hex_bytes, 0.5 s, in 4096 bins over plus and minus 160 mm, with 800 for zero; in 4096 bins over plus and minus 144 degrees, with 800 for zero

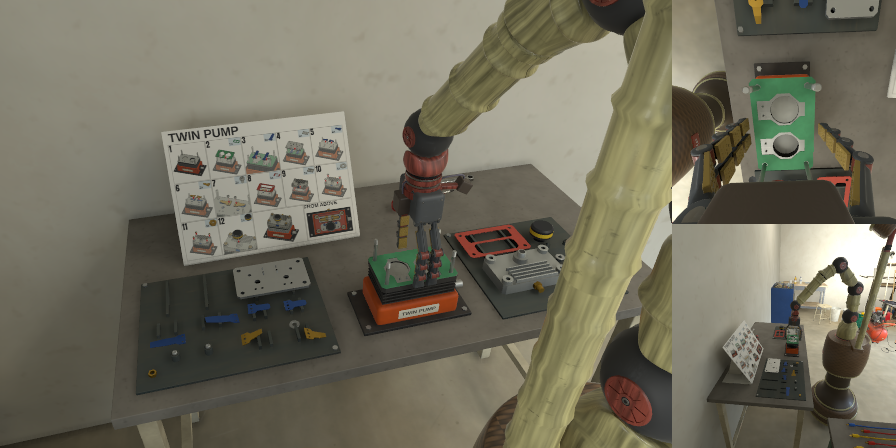R 153 663 794, 0 100 1, -26 -1 96, 106. Base. Camera 1582, 0 59 81, 100 0 0

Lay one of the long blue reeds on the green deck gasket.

95B82451180380A7FA7FB800800800
